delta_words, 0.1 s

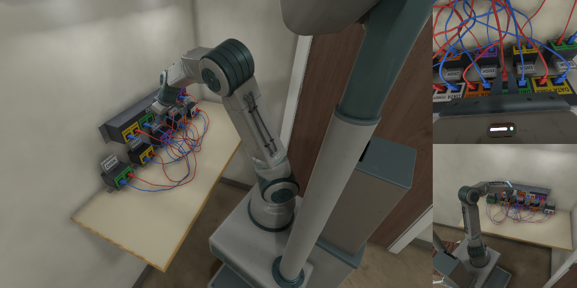R -271 475 778, -44 87 23, -44 1 -90, 11. Base. Camera 676, -3 62 78, 100 4 0

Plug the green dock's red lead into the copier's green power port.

R left 10 away 5 ccw 1 close 11 B500500500
